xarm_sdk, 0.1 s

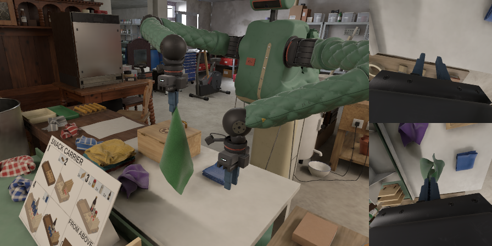R 812 119 358, 1 1 -100, -98 -20 -1, 3. L 772 376 163, 0 -1 -100, -99 -14 0, 28. Camera 1326 798 616, -60 -72 -35, -77 63 2
right.set_servo_cartesian([811.9, 118.5, 357.8, -179.5, 0.6, -78.2])
right.set_gripper_position(22)
left.set_servo_cartesian([772.3, 376.2, 163.3, 180.0, -0.4, -81.8])
left.set_gripper_position(214)

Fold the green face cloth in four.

right.set_servo_cartesian([800.2, 120.8, 363.0, -179.9, -0.1, -81.4])
right.set_gripper_position(0)
left.set_servo_cartesian([772.1, 376.6, 163.4, 180.0, -0.4, -81.8])
